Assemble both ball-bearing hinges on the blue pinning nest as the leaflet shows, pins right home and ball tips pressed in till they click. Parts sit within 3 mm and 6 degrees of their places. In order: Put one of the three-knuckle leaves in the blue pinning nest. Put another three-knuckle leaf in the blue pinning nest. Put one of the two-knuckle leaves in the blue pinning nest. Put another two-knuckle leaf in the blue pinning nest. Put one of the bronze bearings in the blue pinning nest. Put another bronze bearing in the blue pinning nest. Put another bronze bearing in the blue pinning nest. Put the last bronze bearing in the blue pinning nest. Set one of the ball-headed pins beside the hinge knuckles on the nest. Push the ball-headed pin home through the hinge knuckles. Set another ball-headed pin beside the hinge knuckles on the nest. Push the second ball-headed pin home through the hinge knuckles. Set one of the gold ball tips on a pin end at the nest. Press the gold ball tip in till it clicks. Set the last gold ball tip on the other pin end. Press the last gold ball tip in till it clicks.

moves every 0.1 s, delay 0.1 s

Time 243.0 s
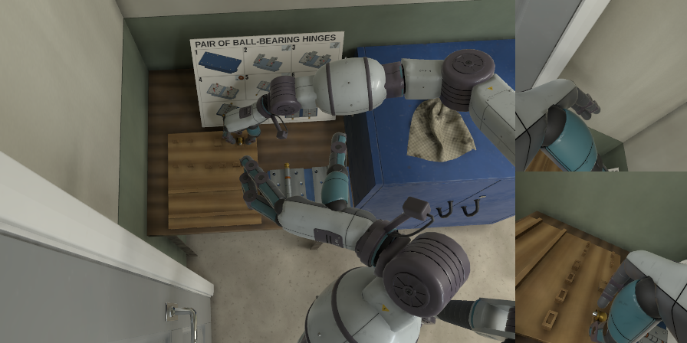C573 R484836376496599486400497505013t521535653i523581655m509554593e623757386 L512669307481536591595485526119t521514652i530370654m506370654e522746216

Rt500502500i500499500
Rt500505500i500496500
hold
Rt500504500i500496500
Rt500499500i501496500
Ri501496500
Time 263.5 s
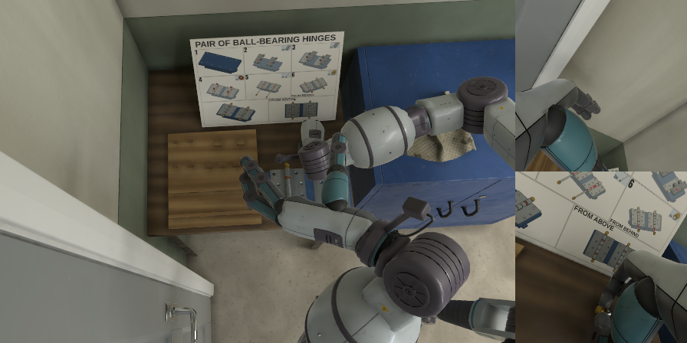C573 R535844374500600500516500599001t524541633i527570635m509556579e641777379 L512669307481536591595485526119t521514652i530370654m506370654e522746216

R500505500
R500506499
R500500500
R500499500
hold
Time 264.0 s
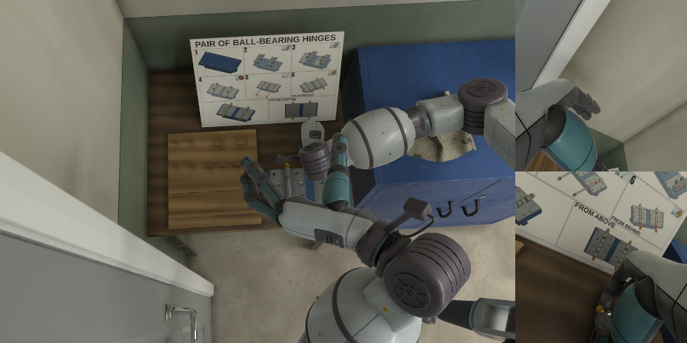C573 R536845374499600500516500599001t524541633i527570635m509556579e641778379 L512669307481536591595485526119t521514652i530370654m506370654e522746216

hold
hold
hold
Ri500497499m500500499
Rt500501499i500499499
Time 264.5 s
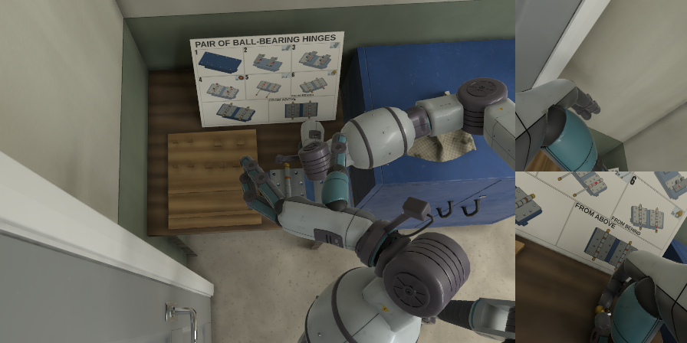C573 R535845374499600500516500599001t524541633i527570635m509556579e641778379 L512669307481536591595485526119t521514652i530370654m506370654e522746216

Rt500499500i500500499m500500501
Ri500501500m500500501
Rt500499500
Rt500499500i500501500
Rt500497500i499503500
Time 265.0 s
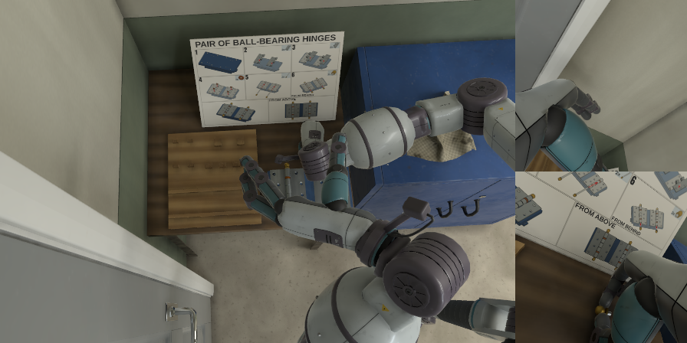C573 R535845374499600500516500599003t524540633i527571636m509556579e641778379 L512669307481536591595485526119t521514652i530370654m506370654e522746216

Rt500494500i499508500m500499502
Rt501492501i499511500m500499507
Rt500495501i499508500m500500507
Rt500499500m500500508
Rt500502500m500500507
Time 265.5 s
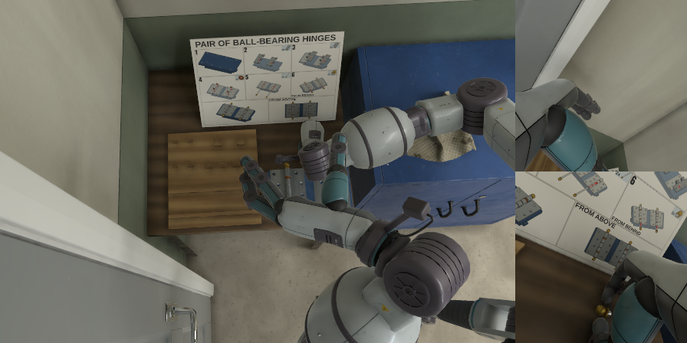C573 R535845374499600500516500599015t524532633i526582635m509555585e641778379 L512669307481536591595485526119t521514652i530370654m506370654e522746216

hold
Rm500500503
hold
hold
R500499499500494500500
R500497499500488500500
